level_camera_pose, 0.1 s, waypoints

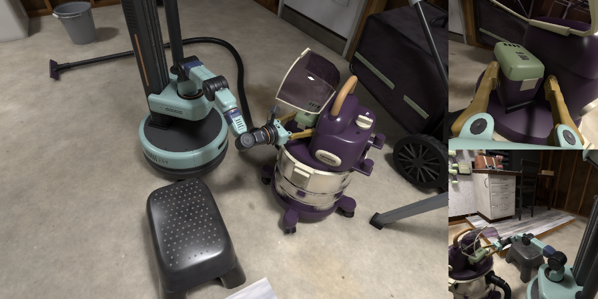R 261 606 687, 90 5 44, 44 0 -90, 84. Camera 1038, 0 73 68, 100 1 0
R565651422590505544544500410084

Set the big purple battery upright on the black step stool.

R565646422590504543543500410060
